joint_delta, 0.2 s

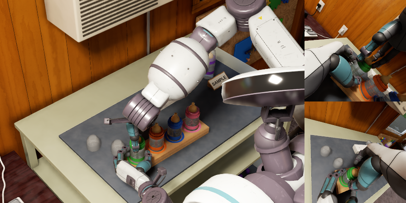R joints 140 22 -120 119 70 -90 140, 644 -26 137, 0 0 -100, 74 -67 0, 63, tips 21 16 153, 30 99 154, 6 100 155. L joints 47 37 -57 126 -35 -55 152, 636 -22 74, 59 -78 -22, -80 -60 1, 44, tips 21 -25 153, 30 -89 155, 6 -90 154. Torso joints 388. Base. Camera -217 691 1269, 56 -51 -66, -67 -74 1

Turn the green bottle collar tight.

R522566467562365647293499t500499500i500500500m500499500 L499499500499499500500485t503467491i500522494m500512496 B500500500
